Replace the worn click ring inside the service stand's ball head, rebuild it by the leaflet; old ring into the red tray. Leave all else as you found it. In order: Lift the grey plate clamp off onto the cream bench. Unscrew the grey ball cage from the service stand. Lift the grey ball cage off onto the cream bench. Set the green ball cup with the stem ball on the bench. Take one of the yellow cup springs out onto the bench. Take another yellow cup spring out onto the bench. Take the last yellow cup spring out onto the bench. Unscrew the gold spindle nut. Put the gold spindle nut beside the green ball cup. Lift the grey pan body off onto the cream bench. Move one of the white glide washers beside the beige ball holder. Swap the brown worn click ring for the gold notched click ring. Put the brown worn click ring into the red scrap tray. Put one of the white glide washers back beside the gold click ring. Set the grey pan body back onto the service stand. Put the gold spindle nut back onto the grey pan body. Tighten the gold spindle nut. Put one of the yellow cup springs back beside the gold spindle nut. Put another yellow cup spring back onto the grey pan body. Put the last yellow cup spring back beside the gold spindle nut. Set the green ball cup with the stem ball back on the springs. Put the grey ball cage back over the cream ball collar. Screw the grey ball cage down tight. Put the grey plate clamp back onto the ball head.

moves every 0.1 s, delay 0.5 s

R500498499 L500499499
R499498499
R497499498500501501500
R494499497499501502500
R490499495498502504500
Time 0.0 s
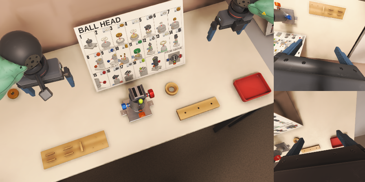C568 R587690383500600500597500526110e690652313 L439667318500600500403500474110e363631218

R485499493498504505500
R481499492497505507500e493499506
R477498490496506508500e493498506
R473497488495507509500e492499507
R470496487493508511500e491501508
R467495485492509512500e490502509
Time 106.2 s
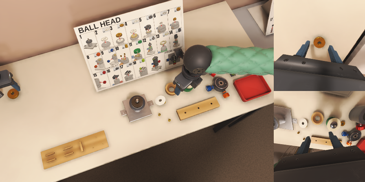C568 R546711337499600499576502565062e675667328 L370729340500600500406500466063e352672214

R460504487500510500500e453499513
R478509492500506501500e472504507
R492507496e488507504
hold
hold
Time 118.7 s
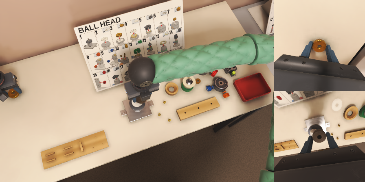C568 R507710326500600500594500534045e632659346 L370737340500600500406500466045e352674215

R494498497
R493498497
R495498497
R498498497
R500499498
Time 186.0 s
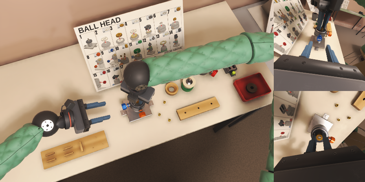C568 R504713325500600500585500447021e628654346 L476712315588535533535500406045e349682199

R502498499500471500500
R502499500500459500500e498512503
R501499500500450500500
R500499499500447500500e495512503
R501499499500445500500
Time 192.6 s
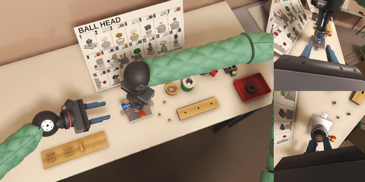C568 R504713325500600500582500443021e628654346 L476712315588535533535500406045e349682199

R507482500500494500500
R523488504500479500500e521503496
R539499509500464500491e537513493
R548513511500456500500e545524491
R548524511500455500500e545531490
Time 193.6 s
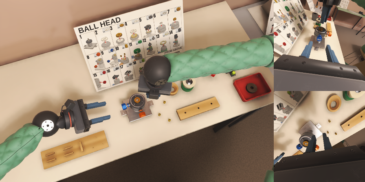C568 R521712329500600500600500496023e644658342 L476712315588535533535500406045e349682199

R502505499
hold
hold
hold
R501505500
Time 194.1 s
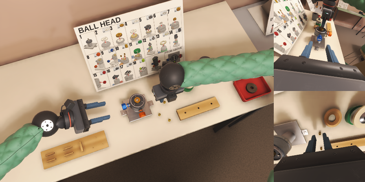C568 R533729332500600500594500535023e658670339 L476712315588535533535500406045e349683198

R501511500
R501512500
R501509499
R501504499
R501500499501500500485
hold
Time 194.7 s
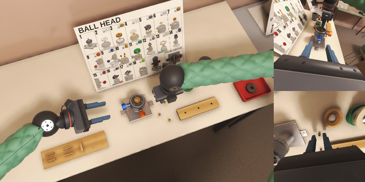C568 R533732332500600500594500535023e659672339 L476712315588535533535500406045e349682199

R501499499500500500500
hold
hold
hold
R501499500500500500497
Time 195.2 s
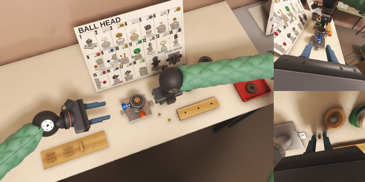C568 R533735332500600500594500535023e658674339 L476712315588535533535500406045e349682199

R501499500500500500506
R501500500
hold
hold
hold
hold
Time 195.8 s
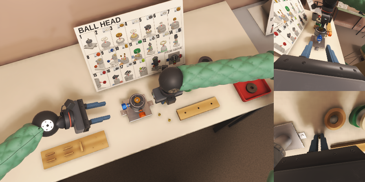C568 R533735332500600500594500535009e658674339 L476712315588535533535500406045e349683199

R501492500
R500482500
R496469499
R490461498e487480504
R479459498e476476508
R467462498
R460466497
R458471497
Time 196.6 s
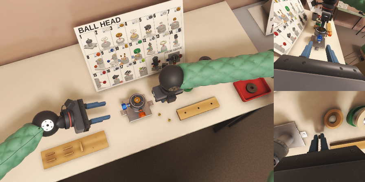C568 R532731332500600500594500535009e658673339 L476712315588535533535500406045e349683199

R458479497
R461487497e457493510
R476499497e472498506
R490508498
R499508499
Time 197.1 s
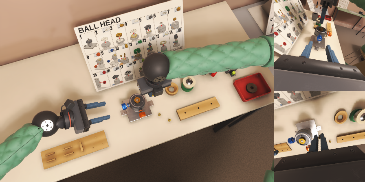C568 R516711331501600500594499535009e643661343 L476712315588534533535500406045e349682199

R501503500
hold
R501499499
hold
hold
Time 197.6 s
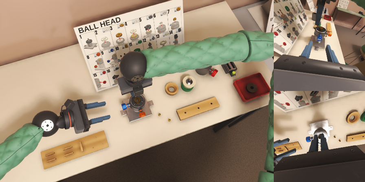C568 R502709330500600500594500535009e627657347 L476712315588535533535500406045e349682199

hold
hold
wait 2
R502498499
hold
hold
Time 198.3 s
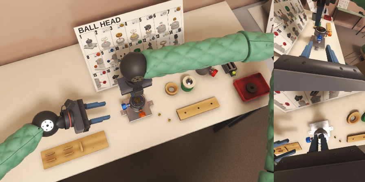C568 R502710330500600500594500535009e626658347 L476712315588535533535500406045e349682199

R501499499
hold
R501500498
R502501498
R502502498
R501502499
R501502499
R501502499
R501501499
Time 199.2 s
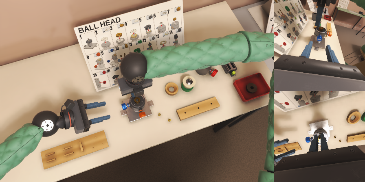C568 R502710330500600500594500535009e627658347 L476712315588535533535500406045e349682199

R501501499
hold
R502500499
hold
R501499499
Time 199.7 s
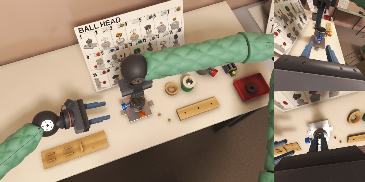C568 R502712330500600500594500535009e627659347 L476712315588535533535500406045e349682199

hold
hold
R501499499500500500510
R501499499500500500509
hold
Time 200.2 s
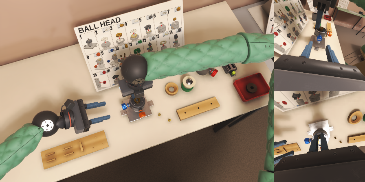C568 R502712330500600500594500535009e627660347 L476712315588535533535500406045e349682199

hold
R502497499500500500505
R505488498500503500500
R510482494500508500500
R527490484500523500500
R544504475500538500500e538495489
R553516472500544501500
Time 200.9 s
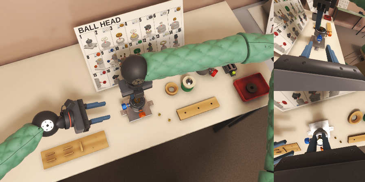C568 R502712330500600500594500535018e627660348 L476712315588535533535500406045e349682199

R551523472500544501500
R546531474499540500500
R540536477499535499500
R526532485500522499500
R512524493500510500500e508511498
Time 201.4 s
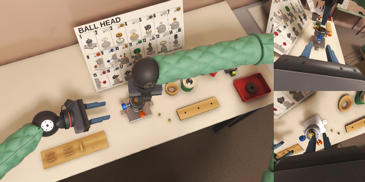C568 R513709323501600500600499501023e638656344 L476712315588534533535500406045e349682199

R504513498e501506500
R502504499e500505501
R501500499500500500500
hold
hold
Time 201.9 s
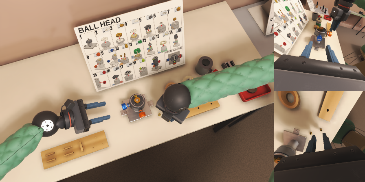C568 R535726311500600500579500439023e658663338 L476712315588535533535500406045e349683199

hold
R501505499
R502511499
R502512499
R501509499
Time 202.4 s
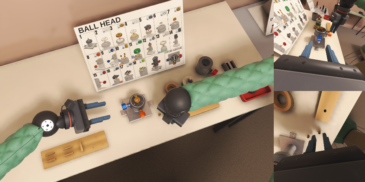C568 R536730311500600500577500436023e659664338 L476712315588535533535500406045e349682199

R501505499
R501501499500500500485
hold
hold
hold
hold
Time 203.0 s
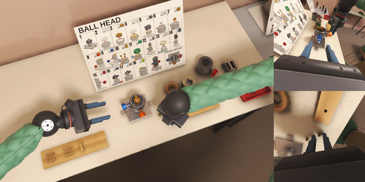C568 R537735311500600500577500436023e658667338 L476712315588535533535500406045e349682199

hold
R501492499
R501483499
R498473500
R492467502
R480465505e480480506
R470468508e469480510
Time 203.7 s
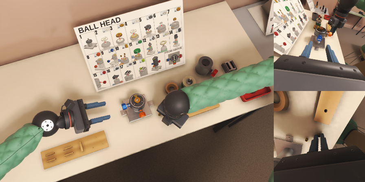C568 R537735311500600500577500436009e658667338 L476712315588535533535500406045e349682199

R464470510e464484512
R463474510e462487511
R461477510e461489511
R460479510e458490510
R462486510e461494509
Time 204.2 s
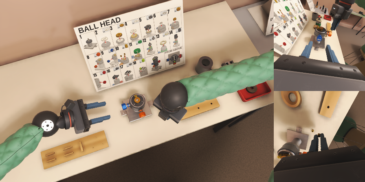C568 R530720312500600500577500436009e654659339 L476712314588535533535500406045e349682199

R466492509
R479502506
R493509502
R500507500
R501502499
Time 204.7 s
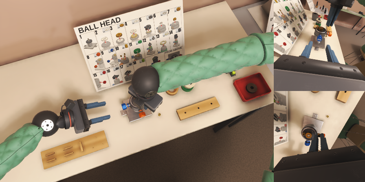C568 R508707318501600500577499436009e633650344 L476712315588535533535500406045e349682199

R501500499
hold
hold
hold
hold
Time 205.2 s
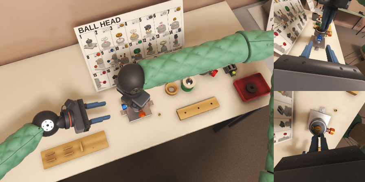C568 R500709321500600500577500436009e624651346 L476712315588535533535500406045e349682199

R501500499
R501502499
R502503499
R502504499
R501503499
R501502500
hold
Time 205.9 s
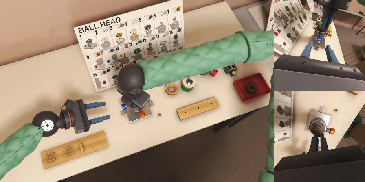C568 R500710321500600500577500436009e623651346 L476712315588535533535500406045e349682199

hold
R501499499
hold
hold
hold
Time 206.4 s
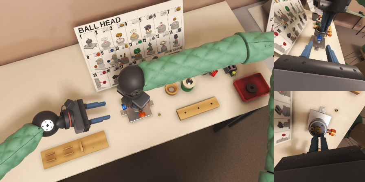C568 R500712321500600500577500436009e623652347 L476712315588535533535500406045e349682199

R502499499500500501509
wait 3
R501493499500498500505
R503483499500494500500
R509481498500482500500
R518489497501465500500e513505498
R523498497500454500500e518513499
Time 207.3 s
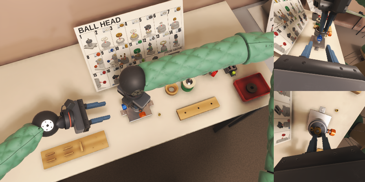C568 R501713321500600500577500436018e624653347 L476712315588535533535500406045e349682199

R525503497500449500500e521521500
R525507496500449500500e520521499
R525511496500448500500e520521498
R524513496500448500500
R524516496501448500500
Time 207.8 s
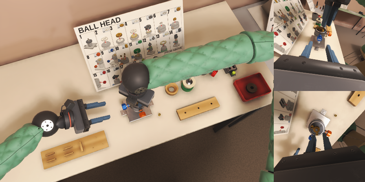C568 R504707320500600500592500461023e628652346 L476712315588535533535500406045e349682199

R525522497501448500500
R525529497500449499500e521526495
R520532497500459499500
R511529498500476500500
R504520498500490500500
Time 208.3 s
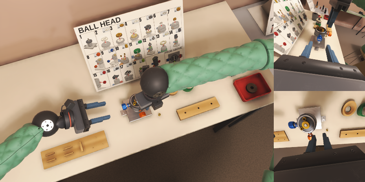C568 R517712318499600500583501555023e641662344 L476712315588535533535500406045e349682199

R502509499
hold
hold
R501499499
hold
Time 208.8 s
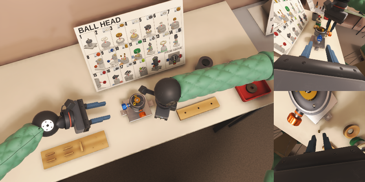C568 R528727317500600500519500598023e651675342 L476712315588535533535500406045e349683199

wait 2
R501505499
R501511499
R501512499
R501509500
hold
